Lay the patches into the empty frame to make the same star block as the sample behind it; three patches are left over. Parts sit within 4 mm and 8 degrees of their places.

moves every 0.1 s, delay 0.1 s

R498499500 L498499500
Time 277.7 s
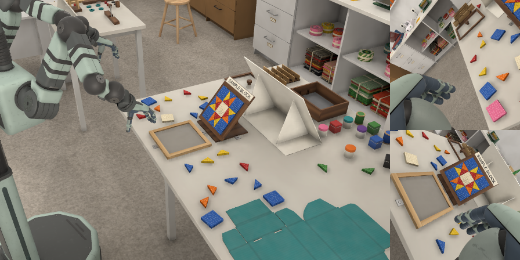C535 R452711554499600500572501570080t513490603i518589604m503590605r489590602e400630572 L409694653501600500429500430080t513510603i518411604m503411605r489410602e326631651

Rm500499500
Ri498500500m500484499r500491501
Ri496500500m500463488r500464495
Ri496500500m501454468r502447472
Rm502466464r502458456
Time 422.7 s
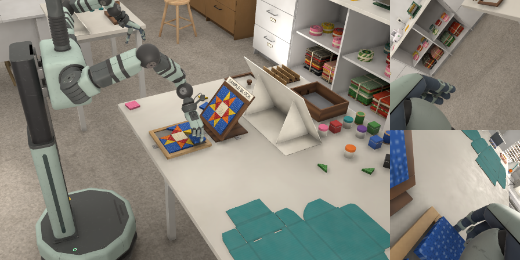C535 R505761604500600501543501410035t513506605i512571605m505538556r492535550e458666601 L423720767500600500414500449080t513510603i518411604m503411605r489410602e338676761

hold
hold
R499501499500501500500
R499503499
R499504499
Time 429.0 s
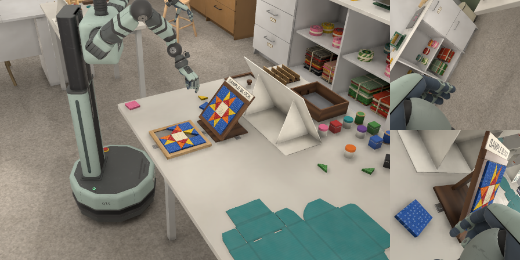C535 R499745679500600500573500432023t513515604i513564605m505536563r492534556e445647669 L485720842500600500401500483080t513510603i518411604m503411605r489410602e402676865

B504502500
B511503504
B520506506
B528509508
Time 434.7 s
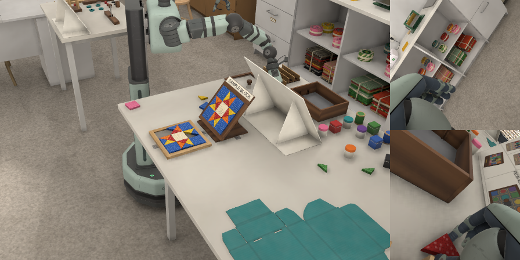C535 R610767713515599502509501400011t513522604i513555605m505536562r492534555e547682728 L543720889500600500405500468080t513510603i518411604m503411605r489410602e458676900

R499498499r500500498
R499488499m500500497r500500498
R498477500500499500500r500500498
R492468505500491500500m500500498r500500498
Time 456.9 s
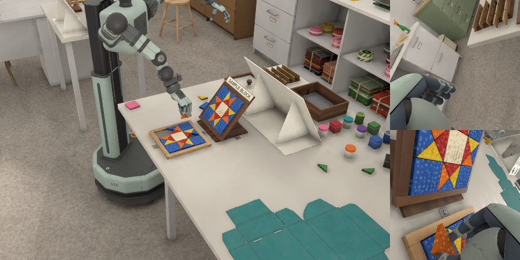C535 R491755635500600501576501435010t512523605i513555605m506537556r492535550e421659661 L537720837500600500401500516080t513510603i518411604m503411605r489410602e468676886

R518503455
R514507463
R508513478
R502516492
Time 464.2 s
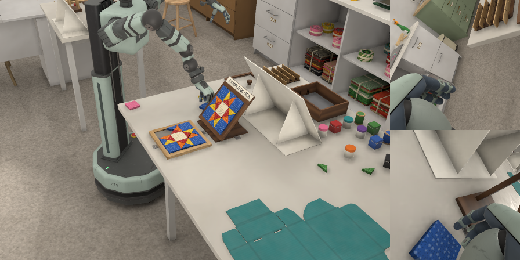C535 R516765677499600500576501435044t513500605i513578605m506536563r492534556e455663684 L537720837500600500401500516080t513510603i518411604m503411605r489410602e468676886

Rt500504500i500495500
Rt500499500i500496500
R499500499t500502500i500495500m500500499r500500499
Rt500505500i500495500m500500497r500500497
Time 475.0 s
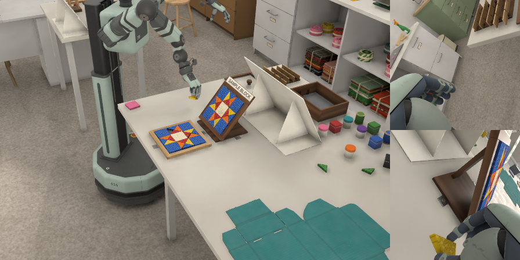C535 R501755676500600500566500424010t513523604i513554605m506537558r492535551e446651684 L537720837500600500401500516080t513510603i518411604m503411605r489410602e468676886

R480499462500464500500
R481499462499463500500
R481500462499462499500
R481500463500462499500
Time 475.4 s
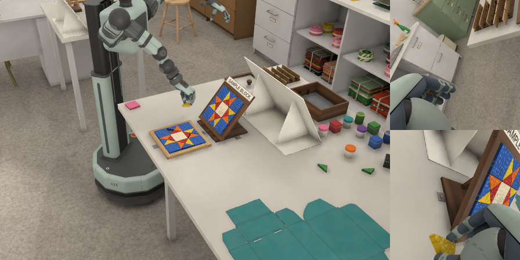C535 R492755659500600501597500475009t513523605i513553606m506537556r492535550e415657660 L537720837500600500401500516080t513510603i518411604m503411605r489410602e468676886

R481500462500462500500
R481499461500462500500
R480500460500462500500
R478500458500462500500
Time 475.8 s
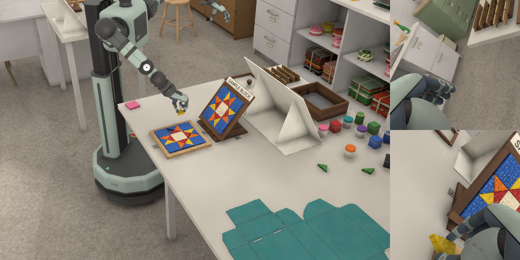C535 R484755642500600501595499530009t513523605i513553606m506537556r492535550e410664655 L537720837500600500401500516080t513510603i518411604m503411605r489410602e468676886

R478502459500465500500
R479505462500469500500
R483510472500478500500
R491516487500489500500
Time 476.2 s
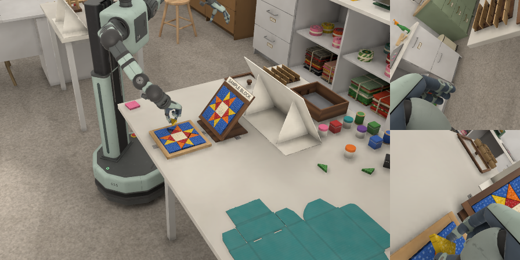C535 R476756627500600501573499568009t513523605i513553606m506537556r492535550e416674653 L537720837500600500401500516080t513510603i518411604m503411605r489410602e468676886

R497515497
R499507501
R499500502499500500500
hold
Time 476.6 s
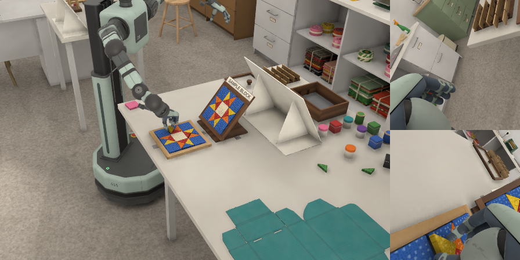C535 R474762623500600502566499575009t513523605i513553606m506537556r492535550e418682651 L537720837500600500401500516080t513510603i518411604m503411605r489410602e468676886

R500499501
hold
R500501501501501501500
R499501501
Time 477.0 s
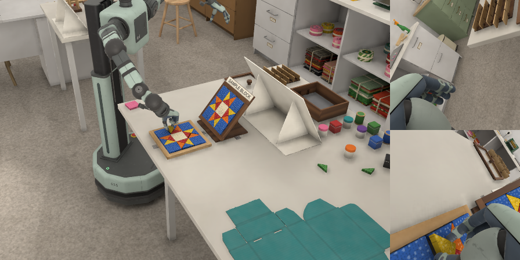C535 R474762623500600501566500575009t513523605i513553606m506537556r492535550e418682652 L537720837500600500401500516080t513510603i518411604m503411605r489410602e468676886

R499501501
R499501501
R499502501
R499502501
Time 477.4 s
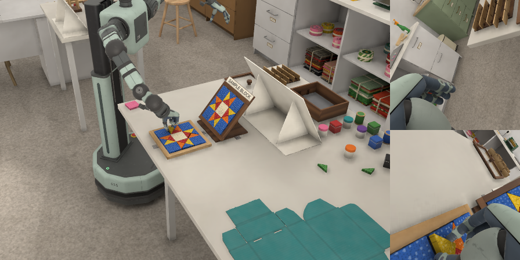C535 R474763623499600502566500575009t513523605i513553606m506537556r492535550e419683652 L537720837500600500401500516080t513510603i518411604m503411605r489410602e468676886

hold
R499500500
hold
R499501500
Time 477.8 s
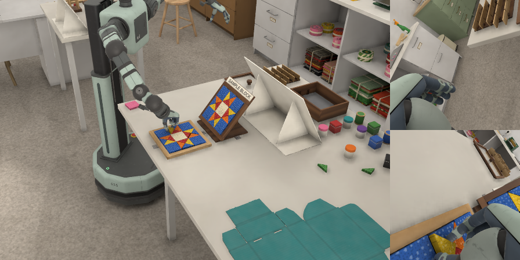C535 R474763623499600502566500575009t513523605i513553606m506537556r492535550e419684651 L537720837500600500401500516080t513510603i518411604m503411605r489410602e468676886

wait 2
Rt500503499i500497499
R498500500t500499500i500499500
Ri500501500
R499500501
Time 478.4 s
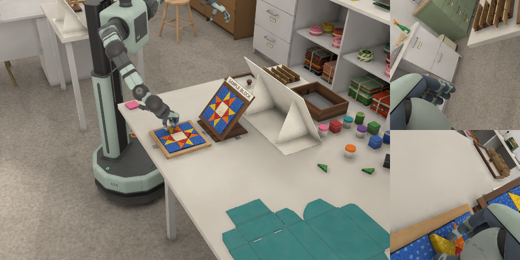C535 R474763623499600502566500575011t513522605i513554606m506537556r492535550e419684651 L537720837500600500401500516080t513510603i518411604m503411605r489410602e468676886

Rt500499500i500501500
Ri500502500
Rt500495500i500506500
Rt500491500i500511500m500500502r500499503
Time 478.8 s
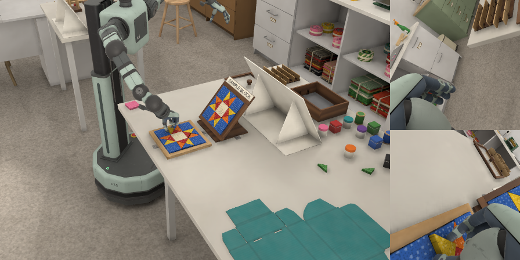C535 R474763623499600502566500575013t513521605i513556606m506537556r492535550e419683651 L537720837500600500401500516080t513510603i518411604m503411605r489410602e468676886

Rt500490499i500511499m500500505r500499504
hold
R499497500t500495500i500502500m499500504r500500502
R499486500500501500500i500498500
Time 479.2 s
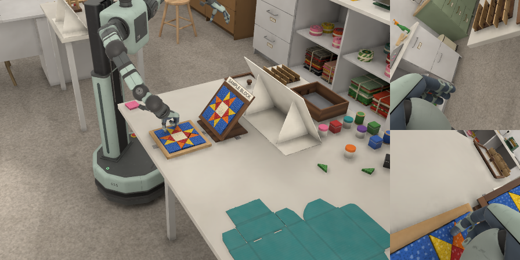C535 R474763623499600502566500575027t513512604i513566605m506537560r492534554e419683651 L537720837500600500401500516080t513510603i518411604m503411605r489410602e468676886

R498474499500504500500t500502500i500496500r500500501
R496462492499512500500t500505500
R493455482499521500500t500502500i500501500
R491452475499529499500
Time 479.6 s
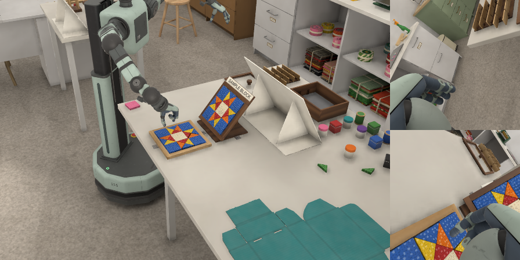C535 R473751620499600501575500566024t513513604i513563605m505537562r492534555e415676652 L537720837500600500401500516080t513510603i518411604m503411605r489410602e468676886

R490452472499533499500
R491454472500532500500
R492458474500529500500
R493465479499523500500
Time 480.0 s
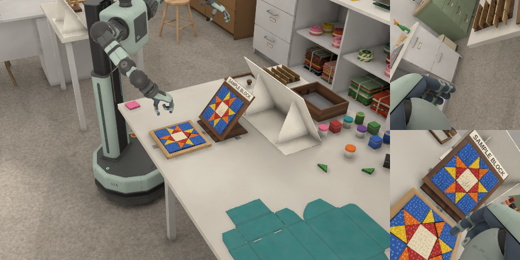C535 R469730607500600501598500521026t513513604i513565605m505537562r492534555e404663655 L537720837500600500401500516080t513510603i518411604m503411605r489410602e468676886

R495473485499515500500
R497485492499508500500
R498495497
hold
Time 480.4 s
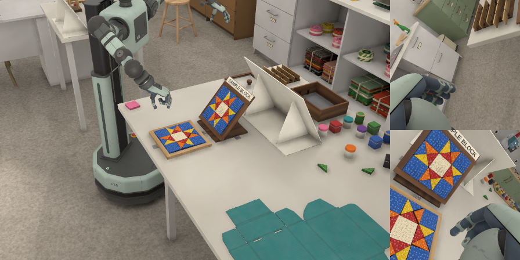C535 R468723603500600500600500506026t513513604i513565605m505537562r492534555e402660657 L537720837500600500401500516080t513510603i518411604m503411605r489410602e468676886

R499499501
hold
hold
hold
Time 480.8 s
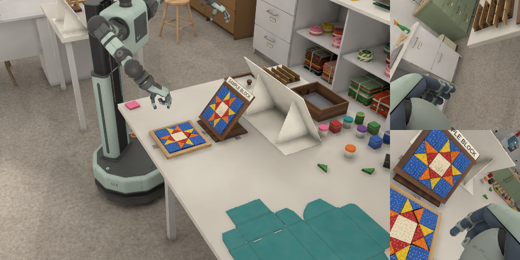C535 R468723603500600500600500506026t513513604i513565605m505537562r492534555e402659657 L537720837500600500401500516080t513510603i518411604m503411605r489410602e468676886

hold
hold
hold
hold
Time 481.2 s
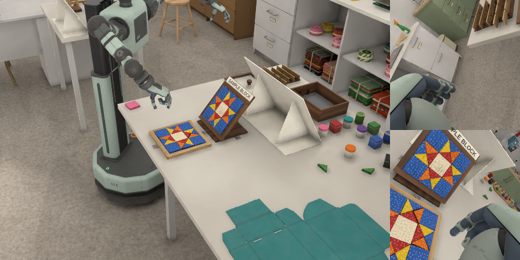C535 R468723603500600500600500506026t513513604i513565605m505537562r492534555e402659657 L537720837500600500401500516080t513510603i518411604m503411605r489410602e468676886

done
